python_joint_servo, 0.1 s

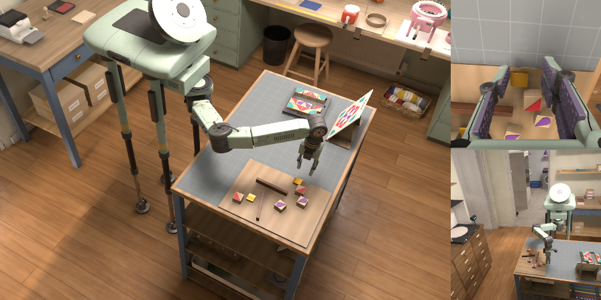R joints 47 106 -81 80 -75 102 -60, 791 -54 78, -1 0 -100, 100 10 -1, 44. Torso joints 581. Base. Camera 1055 -1203 1455, -32 57 -75, 86 51 2
arm.servo_j([0.821, 1.847, -1.411, 1.388, -1.316, 1.777, -1.051])
arm.gripper.move(0.044)
torso.move(0.581)
base.move(0.000, 0.000, 0.000)

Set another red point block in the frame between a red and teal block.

arm.servo_j([0.850, 1.841, -1.419, 1.293, -1.346, 1.792, -1.178])
torso.move(0.580)
